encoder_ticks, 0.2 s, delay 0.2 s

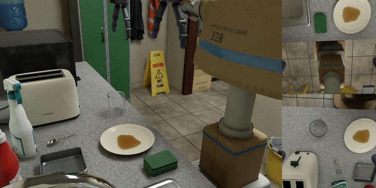R joints -33 146 54 103 -82 43 57, 360 -307 373, 0 0 -100, 0 100 0, 126, tips 0 -74 146, 0 74 147. L joints 152 -14 -127 79 -40 68 -75, 347 4 401, 0 0 -100, 0 -100 0, 126, tips 0 75 146, 0 -74 147. Torso joints 655. Camera 718 584 531, -41 -82 -40, -90 44 1
1668,3714,2667,3216,1115,2542,2702,126,0,-74,146,0,74,147,3778,1883,601,2944,1591,2821,1192,126,0,75,146,0,-74,147,655

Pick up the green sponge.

1715,3714,2643,3224,1142,2550,2670,108,0,-62,146,0,62,147,3791,1910,627,3014,1588,2738,1207,109,0,63,146,0,-62,147,654
